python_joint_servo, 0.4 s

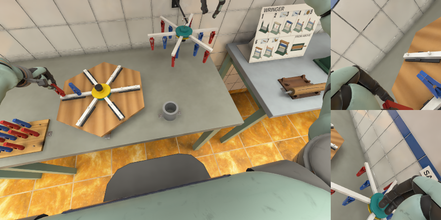R joints 78 69 -47 85 117 -86 24, 580 -266 352, 0 0 -100, 82 57 0, 26, tips 13 20 105, 18 59 105, 3 59 105. L joints 27 55 -10 108 69 -93 58, 520 353 164, 4 2 -100, -100 -4 -4, 1, tips 13 -29 104, 13 -48 105, 5 -38 53. Torso joints 278. Base. Camera 106 -15 588, 47 -10 -88, -19 -98 2
right.servo_j([1.360, 1.198, -0.814, 1.477, 2.039, -1.500, 0.415])
right.gripper.move(0.026)
right.move_thumb(0.013, 0.020, 0.105)
right.move_index(0.018, 0.059, 0.105)
right.move_middle(0.003, 0.059, 0.105)
left.servo_j([0.469, 0.962, -0.170, 1.882, 1.213, -1.625, 1.008])
left.gripper.move(0.001)
left.move_thumb(0.013, -0.029, 0.104)
left.move_index(0.013, -0.048, 0.105)
left.move_middle(0.005, -0.038, 0.053)
torso.move(0.278)
base.move(0.000, 0.000, 0.000)

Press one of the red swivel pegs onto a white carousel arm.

right.servo_j([1.362, 1.197, -0.814, 1.476, 2.040, -1.501, 0.416])
left.servo_j([0.454, 0.951, -0.178, 1.870, 1.191, -1.603, 0.990])
left.gripper.move(0.000)
left.move_thumb(0.014, -0.041, 0.099)
left.move_index(0.015, -0.036, 0.100)
